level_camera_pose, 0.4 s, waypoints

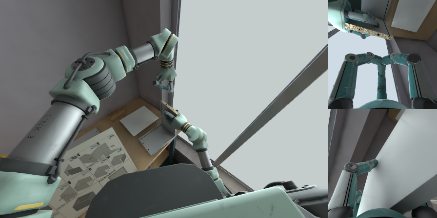R 16 512 463, -64 8 76, -76 3 -65, 7, tips 0 -19 146, 3 7 142, -5 6 144. L 17 358 494, 3 99 16, -100 3 5, 0, tips 0 7 130, 6 -4 129, -6 -5 130. Base. Head -10 46. Camera 1499, 0 72 69, 100 0 0
R504628366436508576424503435007t500500500i500500500m500500500 L504589374503599516400503505000t500500500i500500500m500500500 B500500500 E500500

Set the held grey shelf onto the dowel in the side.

R504629366435508575424503435046t500535475i469478464m533479461 Lt500491493i487505488m513506488
